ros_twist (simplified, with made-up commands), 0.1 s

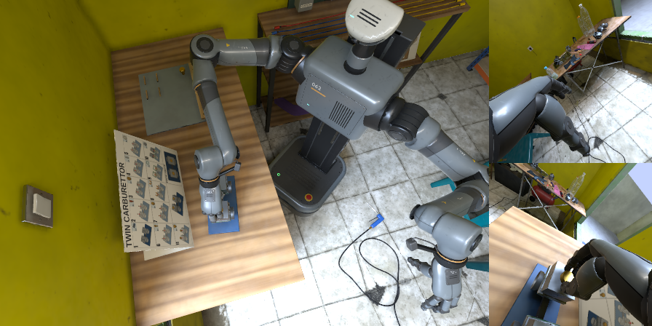R 628 -81 144, 0 0 -100, 78 63 0, 20, tips 16 26 124, 25 64 126, 6 63 124, -13 40 61. L 423 509 238, 1 0 -100, -64 -77 0, 96, tips 17 13 122, 29 -106 123, 6 -107 125, -18 -107 121. Base. Camera 710 148 1064, -27 -28 -92, -65 76 -3

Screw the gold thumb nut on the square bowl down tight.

right_twist: {linear: {x: 0.000, y: 0.000, z: 0.000}, angular: {x: 0.03, y: -0.01, z: -1.67}}
right_gripper: {position: 0.005}
right_thumb: {thumb_x: 0.000, thumb_y: 0.000, thumb_z: 0.000}
right_index: {index_x: 0.000, index_y: 0.000, index_z: 0.000}
right_middle: {middle_x: 0.000, middle_y: 0.000, middle_z: 0.000}
right_ring: {ring_x: 0.000, ring_y: 0.000, ring_z: 0.000}
left_twist: {linear: {x: 0.000, y: 0.000, z: 0.000}, angular: {x: 0.00, y: 0.00, z: 0.00}}
left_gripper: {position: 0.096}
left_thumb: {thumb_x: 0.000, thumb_y: 0.000, thumb_z: 0.000}
left_index: {index_x: 0.000, index_y: 0.000, index_z: 0.000}
left_middle: {middle_x: 0.000, middle_y: 0.000, middle_z: 0.000}
left_ring: {ring_x: 0.000, ring_y: 0.000, ring_z: 0.000}
cmd_vel: {linear: {x: 0.000, y: 0.000}, angular: {z: 0.00}}
